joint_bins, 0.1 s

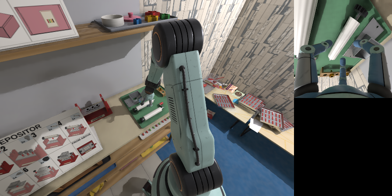R joints 29 25 118 35 18 -53, 437 -218 920, 30 -3 -95, 94 -13 30, 62, tips 0 -39 147, 34 20 147, -34 19 146. Torso joints 291. Base. Camera 29 155 1543, 49 -48 -73, -69 -72 0

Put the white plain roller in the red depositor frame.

127 132 126 130 126 128 112 128 128 128 128 128 128 128 128 128 128 128 128 128
